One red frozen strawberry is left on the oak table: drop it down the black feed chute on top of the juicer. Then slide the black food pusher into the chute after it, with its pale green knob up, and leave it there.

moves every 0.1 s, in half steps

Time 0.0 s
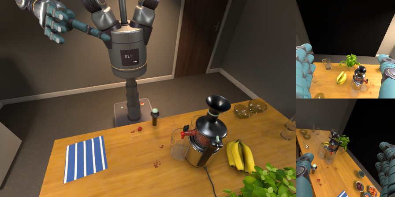C542 R438544399584525452464460416201t500381732i537616735m500616735r463616735e359428502 L603497433523524406403495475202t500620732i537383734m500383734r463383734e534420599

R501496503 L499496504
Ri500504499r500504499
R498498503i500517493r500517493
Ri500528487r500528487
Ri500537478r500537478
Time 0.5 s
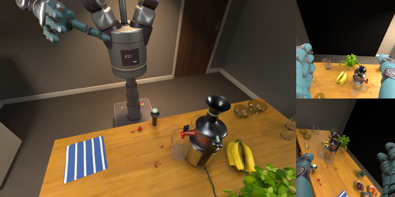C542 R438544399584525452464460416201t500381732i537637726m500616735r463637726e359428502 L603497433523525406403495475202t500620732i537383734m500383734r463383734e534420599

L499498502
Ri500520485r500520485
Ri500511491r500511491
R501496503 L499496504
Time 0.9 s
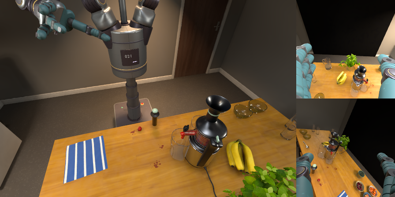C542 R438544399584525452464460416201t500380732i537663708m500616735r463663708e359428502 L603497433523525406403495475202t500620732i537383734m500383734r463383734e534420599

Rt500501500
R508508495502502501500t500506500m500494500
R519526482503504502500t500512500m500489500
R534548470506506502500t500511500m500489500
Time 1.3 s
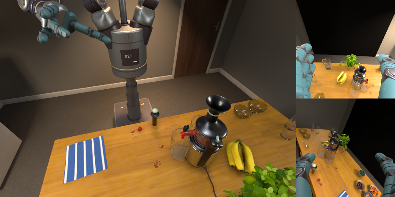C542 R441547397583526451463461416190t500389732i537664707m500608735r463664707e359430499 L603497434524524406403495474202t500620732i537383734m500383734r463383734e534420599

R542562461509508504500t500510500m500489500
R548572462511510505500t500507500m500489500
R551580466514512507500t500506500m500489500
R551588476516514508500t500506499m500490499
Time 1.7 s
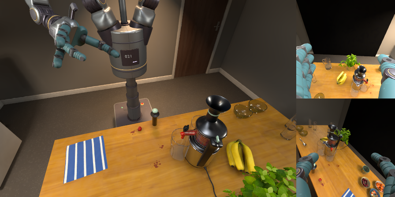C542 R451564388579533449459468415168t500398733i537664707m500595735r463664707e360437485 L603497433524525406403495474202t500620732i537383734m500383734r463383734e534420599

R550592482516516508500t500507499m500489499
R548596488518516509500t500507500m500489500
R545598493520516510500t500508500m500488500
R540600500520516510500t500509500m500487500
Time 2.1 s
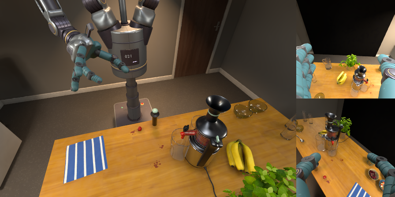C542 R460585385572543446452476416147t500406732i537664707m500581734r463664707e364445470 L603497433524525406403495474202t500620732i537383734m500383734r463383734e534420599

R537600510520518510500t500509500m500488500
R534602517520518510500t500509500m500488500
R532602521520516510500t500509500m500488500e559542436
R527602525520516510500t500510500m500488500e563546436
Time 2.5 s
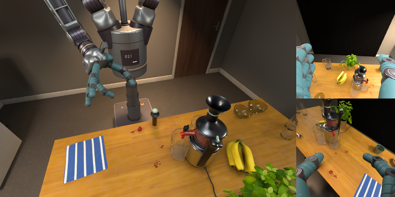C542 R467607387564554445444485419122t500416732i537664707m500566734r463664707e374454456 L603497433524525406403495474202t500620732i537383734m500383734r463383734e534420599

R525602528520516510500t500510500m500488500e568546439
R522600531520516510500t500510500m500488500e574548441
R520602535520514510500t500510500m500488500e577552445
R518602535518514509500t500510500m500488500e576558447
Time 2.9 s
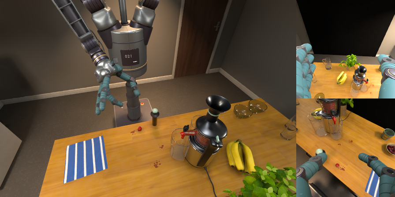C542 R472629393555565447436492423097t500427732i537664707m500552734r463664707e387465443 L603497433524525406403495474202t500620732i537383734m500383734r463383734e534420599

R516602537516512508500t500510500m500490500e573564450
R512602537513512509500t500511500m500495500e569570452
R510600535512510508500t500512500m500497500e569572457
R507596533510508507500t500512500e564576461
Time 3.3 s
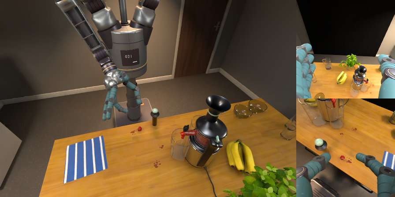C542 R475650400548571449431496428078t500439732i537664707m500545734r463664707e400480433 L603497433524525406403495474202t500620732i537383734m500383734r463383734e534420600

R507586529t500512500e552578465
R505574522t500512500m500499500
R501562517t500503499i500499501m500494499r500499501
R498540511t500510498i500492507m500481496r500492507
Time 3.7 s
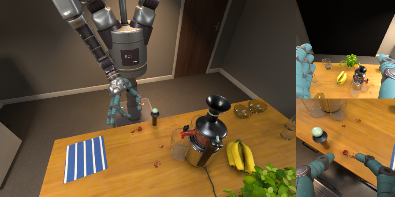C542 R476666404547573450430496429064t500449732i537664707m500542734r463664707e408495427 L603498433523525406403495475202t500620732i537383734m500383734r463383734e534420599

R497516505t500504500i500501500m500501500r500501500
Rt500509499i500497502m500494499r500497502
Rt500500501i500504496m500511502r500504496
hold
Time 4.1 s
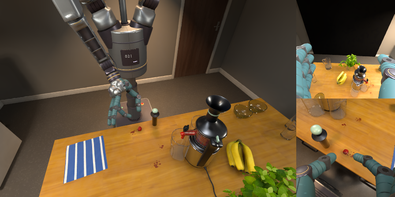C542 R476667405547573450430496429055t500455731i537662708m500539734r463662708e409497426 L603497433523524406403495475202t500620732i537383734m500383734r463383734e534420599

R499496502
Rt500499500
R496494502
R496492502
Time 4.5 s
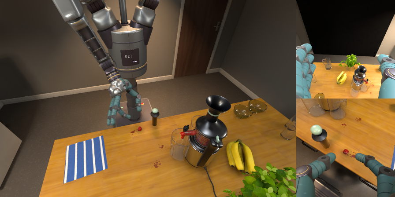C542 R476667405546573450430496429061t500454732i537663707m500544734r463663707e409497426 L603498433523525406403495475202t500620732i537383734m500383734r463383734e534420599

hold
hold
hold
R503514495t500503500m500498500
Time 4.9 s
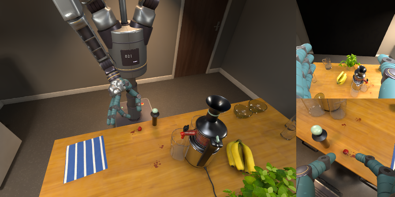C542 R476666404547573450430496429061t500454732i537663707m500544734r463663707e409496427 L603497433523525406403495475202t500620732i537383734m500383734r463383734e534420599

R508532488t500505500m500496500e507538490
R511548483e509552487
R512552482t500504500m500496500e509556487
R513554480i500499501r500499501
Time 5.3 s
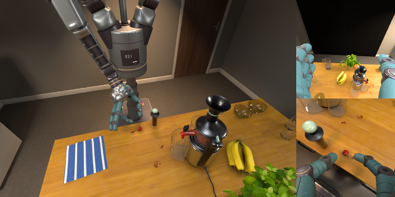C542 R479677401547573450430496429052t500459732i537664707m500539734r463664707e411505424 L603497433523525406403495475202t500620732i537383734m500383734r463383734e534420599

R515554481500502500500t500505499i500495505m500493499r500495505
R514552483t500501500i500501500m500499500r500501500
R514548485t500503499i500498502m500496499r500498502e516554494
R512540486t500499501i500503498m500502501r500503498
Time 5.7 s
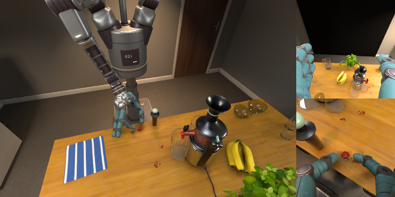C542 R482688397546573450430496429046t500461731i537662709m500536734r463662709e414517423 L603498433523525406403495475202t500620732i537383734m500383734r463383734e534420600

R510532488t500502501m500499501
R508524491t500504501m500497501
R506520494t500505500
R502510497t500506500m500495500
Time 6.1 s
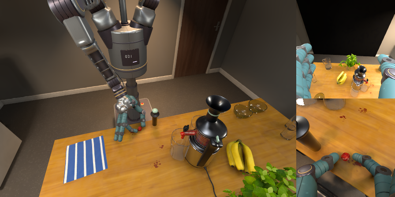C542 R484694394546573450430496429040t500465732i537663707m500533735r463663707e416523422 L603497433523525406403495475202t500620732i537383734m500383734r463383734e534420600

Rt500506500m500495500
Rt500505500m500495500
Rt500506500m500495500
Rt500506500m500495500
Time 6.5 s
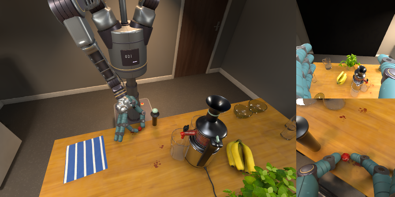C542 R484694394546573450430496429029t500470732i537663707m500528735r463663708e417523422 L603497433523525406403495475202t500620732i537383734m500383734r463383734e534420599

Rt500505500m500495500
Rt500506500m500495500
Rt500501500m500499500
R496496502t500503498i500499500m500495498r500499500
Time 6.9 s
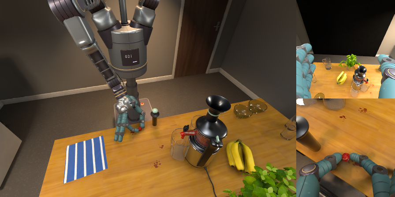C542 R484694394546573450430496429024t500473733i537663707m500525735r463663708e417523422 L603497433523524406403495475202t500620732i537383734m500383734r463383734e534420599

R496480502t500505497i500495505m500491496r500495504
R495460504t500506497i500489509r500489509e492466502
R497436505500498500500t500505498i500489509m500493497r500490508e490444505
R496422507500496500500t500504499i500490508m500494498r500493505e485432509
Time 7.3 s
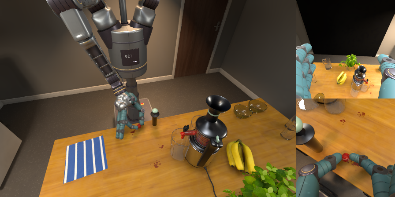C542 R484685395547573450430496429022t500474731i537652717m500524734r463648720e415516423 L603497433523525406403495475202t500620732i537383734m500383734r463383734e534420599

R499406504500494500500t500505499i500490507m500493498r500496503e486414515
R501396503500492500500i500494504m500492497r500498501e480402520
R507386497499490497500t500507498i500496503m500491497r500499500e482392527 L496494502
R510384495501488498500i500501499m500490497e499386538
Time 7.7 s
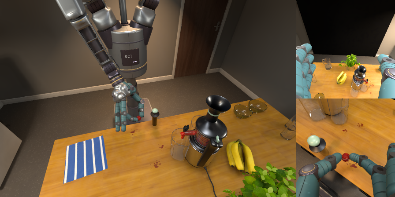C542 R484664395549573453434496425022t500474732i537640726m500524734r463642724e413496427 L603497433523524406403495475202t500620732i537383734m500383734r463383734e534420599

R518382490501484498500r500495503
R525382488501482498500r500492505e493390548
R525384483499482497500r500492505e490400548
R528386483498484499500e475412548
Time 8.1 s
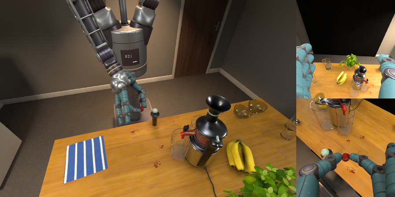C542 R490641393555573459443497418021t500474732i537636728m500524734r463635728e412473437 L603497433523524406403495475202t500620732i537383734m500383734r463383734e534420599

R533388479498484499500
R537390476501486498500
R539390473501486496500
R542392472499488497500e444464530
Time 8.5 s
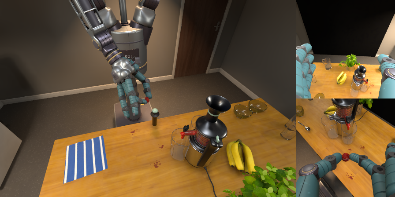C542 R498619388559573464451497413021t500474732i537636728m500524734r463634729e404458446 L603497433523524406403495475202t500620732i537383734m500383734r463383734e534420599

R546396470499492497500
R553398470501494496500
R556402470
R558404466498500496500
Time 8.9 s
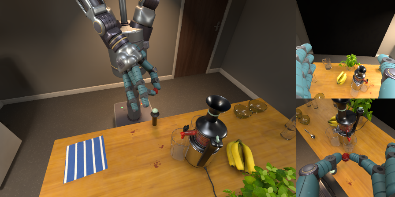C542 R509599382560572467454498411021t500474732i537636728m500524734r463634729e396452452 L603497433523524406403495475202t500620732i537383734m500383734r463383734e534420599

R563406465498504496500t500506498i500506496m500491497r500499500
R568410466499506494500t500507498m500490497
R571414465499508494500r500499500
R575420463498510496500r500497501
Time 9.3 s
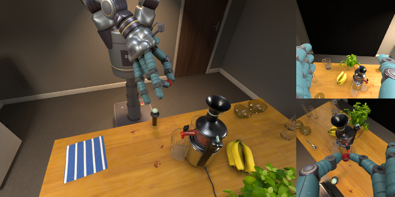C542 R524582374560571464449500414021t500474732i537637728m500524734r463633729e400448455 L603497433523524406403495475202t500620732i537383734m500383734r463383734e534420600

R578426460497512498500r500496502
R584432459497514498500
R591444456497514498500r500496502
R595460457497514498500
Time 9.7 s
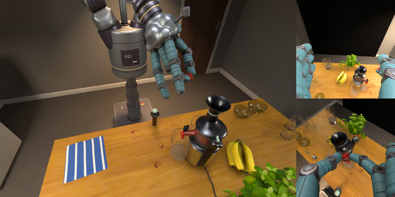C542 R542570365558571460442500418021t500474732i537637728m500524734r463628731e415446458 L603497433524524406404495474202t500620732i537383734m500383734r463383734e534420600

R598484456497514498500
R598506459495514497500e628528502
R590536468495512497500e629538503
R576556478495510497500r500498500
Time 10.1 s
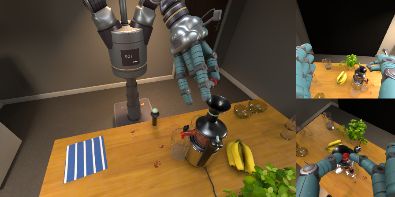C542 R562574357555571456436501423021t500474732i537637728m500524734r463627732e436452456 L603497433524525406404495474202t500620732i537383734m500383734r463383734e534420600

R555566488
R537562495494504498500
R519554500494504498500
R512542503
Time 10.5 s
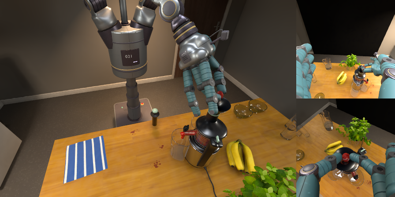C542 R570586356554570453434501425021t500474732i537637728m500524734r463625732e452460457 L603497433524525406403495474202t500620732i537383734m500383734r463383734e533420600

R505522503
hold
Rt500506498m500491497r500499501
Rt500503499i500506496m500494498r500501500
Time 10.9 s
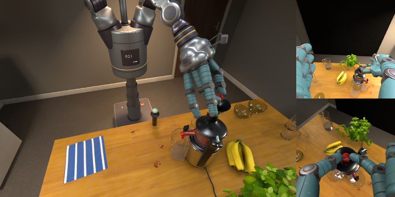C542 R571588356554569452434500425021t500474732i537637728m500524734r463625732e457460458 L603497433523525406403495475202t500620732i537383734m500383734r463383734e534420600

Rt500502499i500509494m500496498r500506497
Ri500511492r500510495
R494498501i500511492r500512494
R493498503t500503499i500510493r500509495
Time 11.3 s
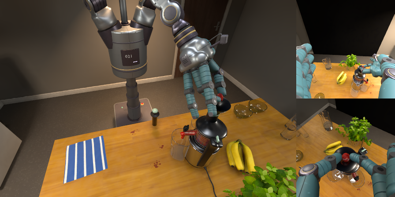C542 R570588356554569452434500425023t500474732i537641725m500525734r463635727e457460459 L603497433523525406403495475202t500620732i537383734m500383734r463383734e534420600

Ri500510493r500506497
hold
Rr500503498
hold
Rt500502500i500502499m500498500r500501500
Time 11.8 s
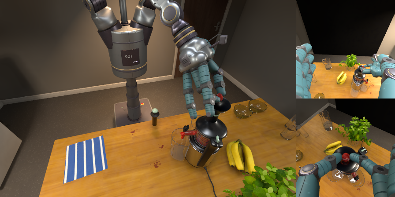C542 R570588356554569452434500425023t500474732i537647721m500525734r463640724e457460459 L603497433523525406403495475202t500620732i537383734m500383734r463383734e534420600

R496500502t500501500i500499500m500499500r500499501
Rt500499500m500501500
Rt500498500m500502500
Rt500497500i500497503m500502500
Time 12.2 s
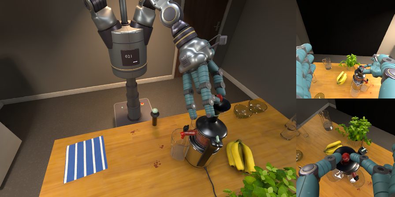C542 R570589356554569452434500425025t500473732i537646721m500526734r463639725e457461459 L603497433523525406403495475202t500620732i537383734m500383734r463383734e534420600

Rt500497500i500496503m500503500
Rt500491500i500507495m500508500r500511493
Ri500515489r500518488
Ri500516488r500519486
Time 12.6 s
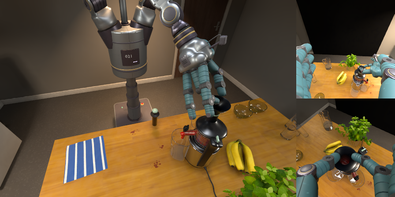C542 R570589356554569452434500425038t500466732i537651718m500533735r463649719e457461459 L603497433523525406403495475202t500620732i537383734m500383734r463383734e534420600

Ri500512490r500514489
Ri500507494r500507494
hold
Ri500505496r500504496
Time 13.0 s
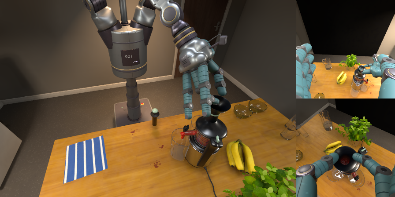C542 R570589356554569452434500425043t500463732i537662709m500535735r463662709e457461459 L603497433523525406403495475202t500620732i537383734m500383734r463383734e534420600

Ri500502498r500502498
R495494504t500498500m500502500r500502498
R476492518t500492500i500502498m500508500r500505496
R456490534t500489500m500511500
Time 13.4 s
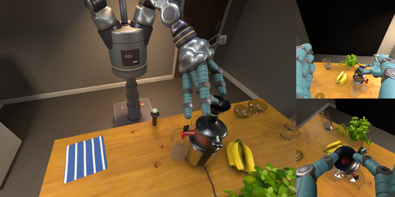C542 R569589357554569452434500425047t500461732i537661709m500537735r463662709e457459460 L603498433523525406403495475202t500620732i537383734m500383734r463383734e534420600

R437494552r500503497
R427502560
R420516565502498501500e489464531
R417528568e487472523
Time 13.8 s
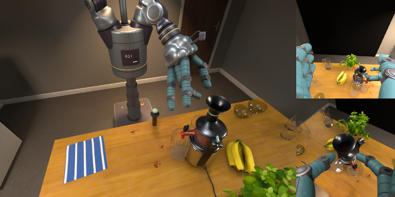C542 R555590368555569452434500425065t500452732i537662709m500546735r463665706e456449469 L603497434523524406403495475202t500620732i537383734m500383734r463383734e534420600

R416538567502498501500
R417546565502498501500
R420550564502496501500
R421552566
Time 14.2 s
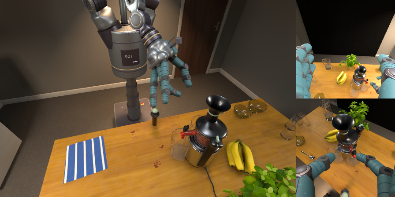C542 R539598381556568453435500424065t500452732i537662709m500546735r463665706e457445474 L603497433523525406403495475202t500620732i537383734m500383734r463383734e534420599

R422556564503498502500e506508494
R423560562e506514487
R426564559502498501500
R428568558502496501500
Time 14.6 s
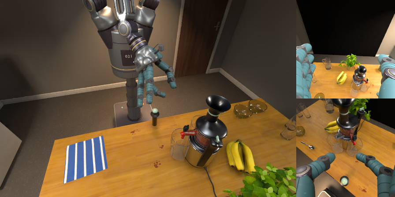C542 R523610393556569454436500423065t500452732i537662709m500546735r463665706e459447473 L603497433523524406403495475202t500620732i537383734m500383734r463383734e534420600

R429572557
R433574554502498501500
R439578553502498501500e526560457
R446580550502498501500e525568454
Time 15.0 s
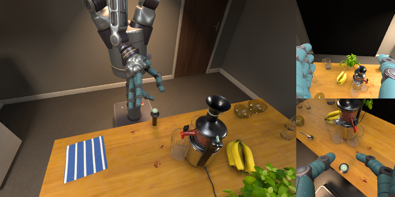C542 R510626404557569455438500422065t500452732i537662709m500546735r463665706e464457467 L603497433523525406403495475202t500620732i537383734m500383734r463383734e534420599

R453576543
R463568535
R473556527
R481544518
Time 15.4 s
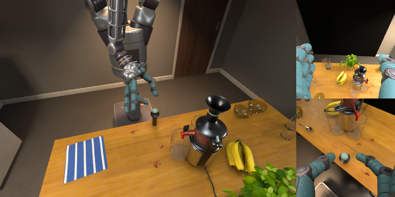C542 R503641411557569455438500421065t500452732i537662709m500546735r463665706e470471459 L603497433523525406403495475202t500620732i537383734m500383734r463383734e534420600

R488524511
hold
hold
hold
